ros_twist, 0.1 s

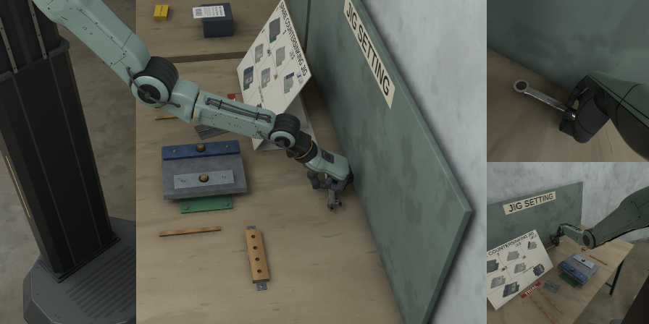R 660 420 12, 4 3 -100, 76 64 5, 3, tips 23 41 129, 25 71 130, 8 54 76, -14 52 68. Base. Camera 1279 -557 1223, -50 51 -70, 72 70 0

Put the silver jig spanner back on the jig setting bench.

twist: {linear: {x: -0.006, y: -0.001, z: -0.026}, angular: {x: 0.01, y: 0.04, z: -0.19}}
gripper: {position: 0.001}
thumb: {thumb_x: 0.000, thumb_y: 0.000, thumb_z: 0.000}
index: {index_x: 0.000, index_y: 0.000, index_z: 0.000}
middle: {middle_x: 0.000, middle_y: 0.000, middle_z: 0.000}
ring: {ring_x: 0.000, ring_y: 0.000, ring_z: 0.000}
cmd_vel: {linear: {x: 0.000, y: 0.000}, angular: {z: 0.00}}
